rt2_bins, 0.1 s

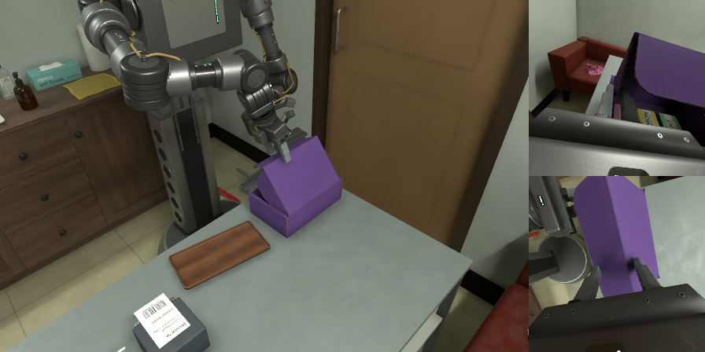R 524 -42 978, 9 27 -96, 100 -2 9, 58. L 524 105 894, 98 1 -19, 2 -100 2, 14. Base. Camera 1193 -676 1609, -60 52 -61, 68 73 -5

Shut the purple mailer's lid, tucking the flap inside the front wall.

0 128 129 127 128 129 129 120 120 128 130 128 128 128 208 128 128 128
